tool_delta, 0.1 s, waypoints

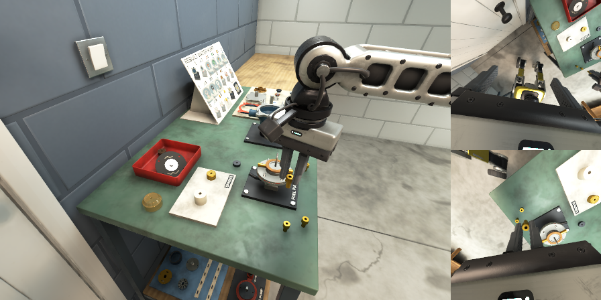R 128 282 306, 0 100 0, -78 0 62, 15. L -267 1 163, 0 100 0, 91 0 42, 110. Base. Head -25 36. Camera 459, 0 59 81, 100 0 0

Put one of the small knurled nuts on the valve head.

R450522499500499459494 L500500500 B499500500 E502498
